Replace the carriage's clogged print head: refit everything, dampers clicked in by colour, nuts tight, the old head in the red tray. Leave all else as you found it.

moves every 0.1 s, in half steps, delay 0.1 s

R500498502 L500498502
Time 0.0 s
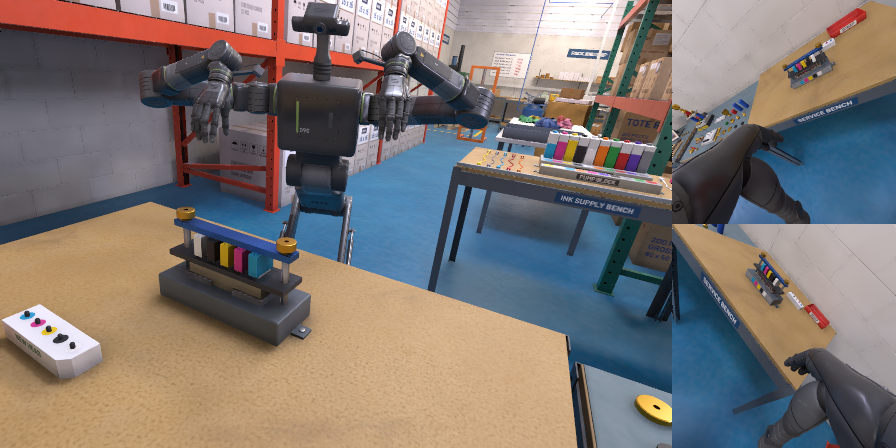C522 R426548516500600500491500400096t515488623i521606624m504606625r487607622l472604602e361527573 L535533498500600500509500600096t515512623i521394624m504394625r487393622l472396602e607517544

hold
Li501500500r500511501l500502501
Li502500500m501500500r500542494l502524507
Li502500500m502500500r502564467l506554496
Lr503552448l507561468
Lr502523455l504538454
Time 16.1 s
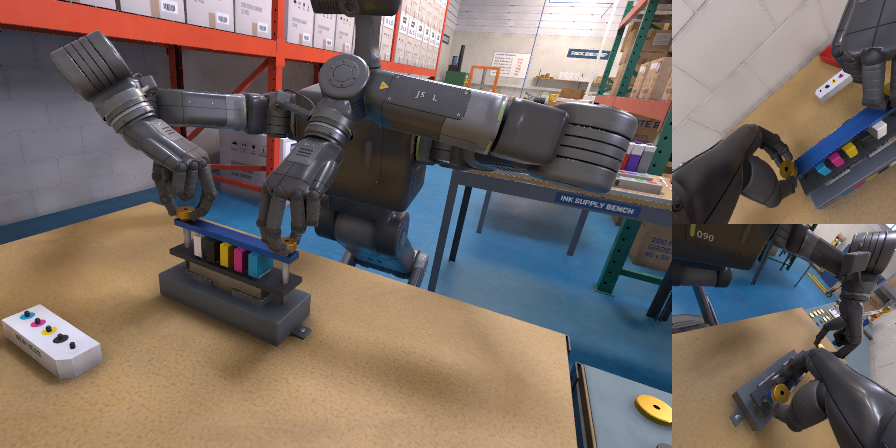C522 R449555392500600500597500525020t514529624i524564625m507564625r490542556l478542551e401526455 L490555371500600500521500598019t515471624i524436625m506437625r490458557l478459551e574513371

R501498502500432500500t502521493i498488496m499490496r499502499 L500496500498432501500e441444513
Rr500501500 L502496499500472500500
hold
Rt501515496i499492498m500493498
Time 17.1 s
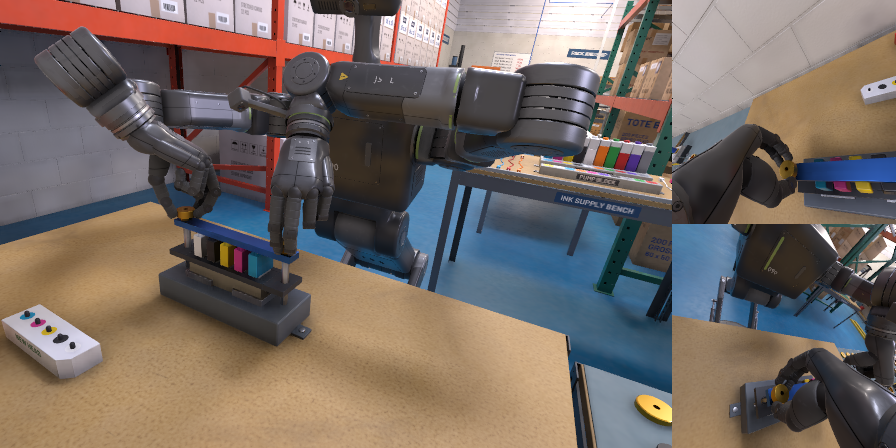C522 R448555393500600500590500543020t514529624i524564626m506564625r490543556l478542551e406525449 L490555371499600499501501600020t515471624i524436625m506436625r490458556l478458551e566506373

R503498501498510501500t500500499i500499500m500499500 L500498500500510500500t500501500i500501500m500501500
R503498501498538501500t500499500i500501500m500501500 L500498500502538499500i500499500m500499500
R500498500500578500500t500499500i500502500m500502500 L501498502501578497500t500501500i500498500m500498500
R499498503500608500500t500499500i500503500m500503500e445498584 L503498501501608497500t500501500i500497500m500497500e599532499
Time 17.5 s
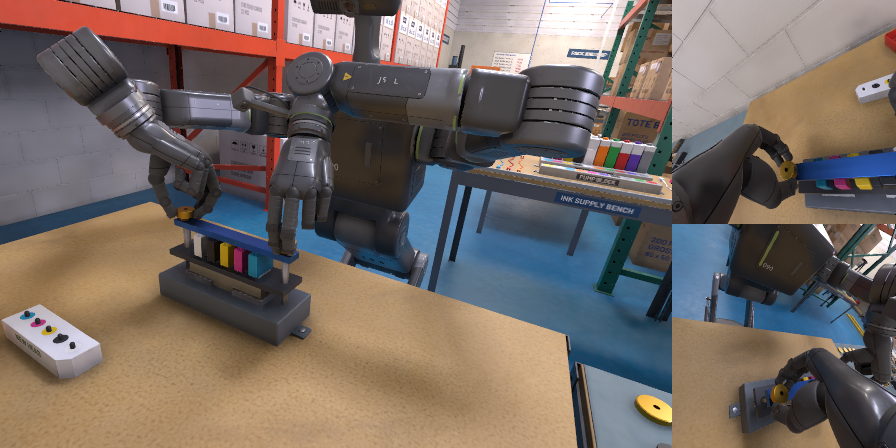C522 R449555392500600500596501528023t513527624i525565626m506565625r490543556l478542551e402526454 L490555371500600500517500598023t515474624i524436625m506436625r490458556l478458551e573508372

R501498502500620500500t500497500i500503500m500503500 L504498503500620500500t499502500i500496500m500497500
R501496502497618499500t500498500m500502500 L503498501501618502500i500498500
R503496501497610499500i500502500r500499501l500499501e471476573 L503498501501612502500m500498500r500501502l500501501
R501496502499604498500t501500501i499501500r500499502e479458566 L500498500501606502500r500503503
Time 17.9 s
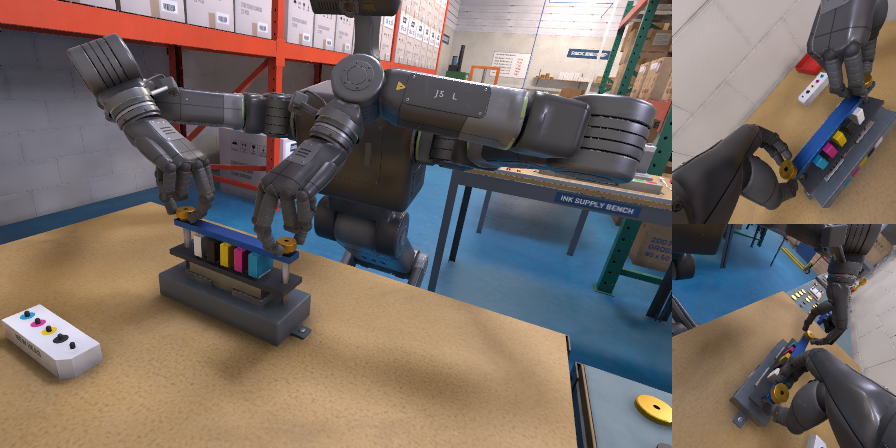C522 R448555392499600500588501452029t513525624i525568626m506568625r490543556l478542551e393523471 L490555371501600500581499558028t515475624i524432625m506432625r490458556l478458551e589516373

R501498502499602498500r500498506l501498505 L501498502501604502500i500499500r500501506l501502505
R501498502499602498500t501500500r500499504l501499504 L501498502501602502500r500501504l501501503e489546492
R503498501499602498500t501500500l501499506 L500498500499602503500r500500503l501501506e466560487
R503496501499602498500r500498503e511478478 L500498500501602502500r500500502
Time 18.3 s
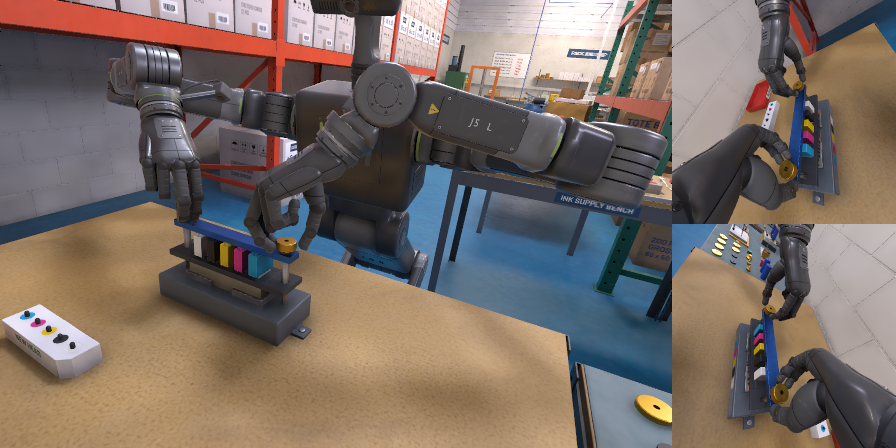C522 R448555393500600500537500407029t514525625i524569626m506568625r490541561l479540555e392514477 L490555371501600500600499492029t515476624i524431625m506431625r490460561l478460555e588524372

R501498502500604500500r500498503l500499504e519492451 L503500501500604500500r500500502l500501504
R501496502500614500500r500499503l500500502 L501498502500612500500r500500502l500500502
R503496501500620500500t500505500i500494500m500495500r500501503 L499498503498620501500t500496500i500504500m500505500r500500503
R503498501500624500500t500506500 L500498504500624500500t500495500
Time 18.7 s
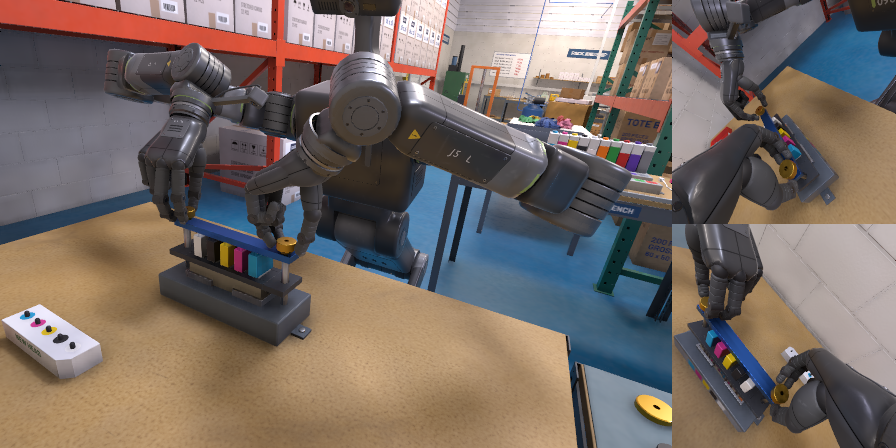C522 R449555393501600500456500410027t515525625i524568626m506568626r490540565l478539559e397511465 L490555371500600500561500421028t515475624i524432625m506432625r490460564l478461559e573529370

R501498502501604502500t500506500m500495500e558464419 L501498502500602500500i500504500m500505500e404482504
R501496502499554503500t501507498i499497499m500498499 L501498502t500499500i499500500m500501500
R501496502501494502500t503516495i499494498m500495497r500500497l501500498 L501496502497494499500t501490497i499503499m500504498r500500499l501500499e509480500
R501498502502436499500t504520493i499492497m500493496 L504498503497434499500t501482494i499508497m500508496r500500497l501500497
